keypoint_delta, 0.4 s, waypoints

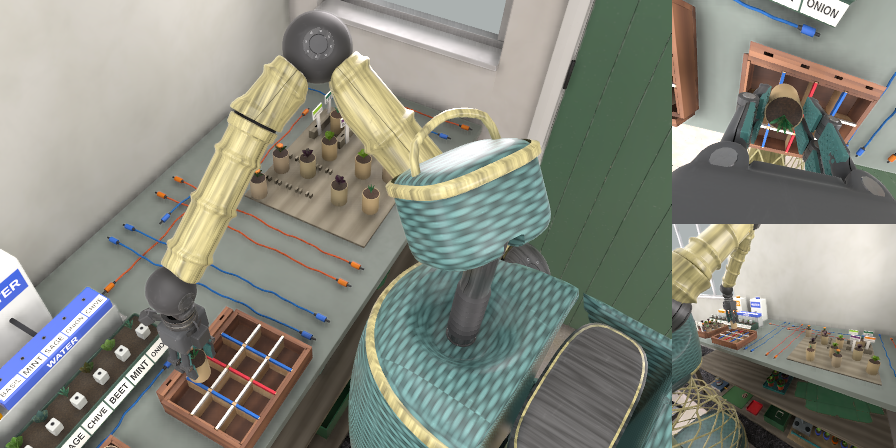R -278 1118 637, 1 100 0, 49 -1 87, 44. Base. Camera 2060, 0 75 67, 100 -1 0

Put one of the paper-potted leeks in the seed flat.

R476512469500501504497501496 B500500500
